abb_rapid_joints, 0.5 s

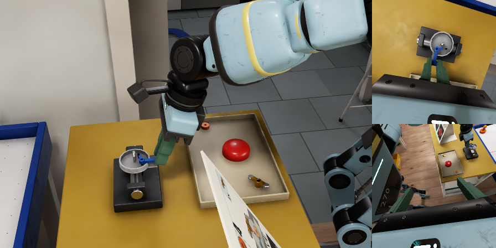R joints 98 28 -37 114 -69 89 -16, 382 -39 1194, -16 74 -65, 97 23 2, 110. L joints -29 130 31 98 -87 47 54, 569 404 937, 33 8 -94, 23 -97 0, 13. Torso joints 430. Base. Camera 451 1025 1488, 9 -79 -61, -99 -10 -1
T_ROB_R: MoveAbsJ [98.4,28.5,-37.4,113.8,-68.7,89.4,-16.3], vmax, fine, tool0;
T_ROB_R: g_MoveTo 110.0;
T_ROB_L: MoveAbsJ [-29.3,129.7,30.8,97.8,-86.9,46.9,54.1], vmax, fine, tool0;
T_ROB_L: g_MoveTo 13.1;
Set_torso [430.3];
Set_base [0.0,0.0,0.0];

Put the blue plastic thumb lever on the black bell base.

T_ROB_R: MoveAbsJ [98.4,28.5,-37.4,113.7,-68.8,89.4,-16.3], vmax, fine, tool0;
T_ROB_L: MoveAbsJ [-30.2,129.9,30.7,97.6,-87.2,46.1,54.3], vmax, fine, tool0;
T_ROB_L: g_MoveTo 9.3;
